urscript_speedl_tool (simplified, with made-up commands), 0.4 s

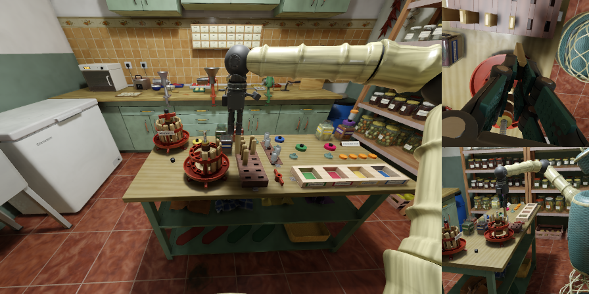R 55 257 522, 1 100 -1, -14 -1 -99, 9. Base. Head -9 33. Camera 488, 0 54 84, 100 0 0

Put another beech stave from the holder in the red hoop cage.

speedl(in_tool([-0.149, -0.062, -0.156, -0.01, 0.01, 0.46]), a=5)
rq_move(255)
set_base([0.000, 0.000, 0.000])
set_head([0.00, 0.00])
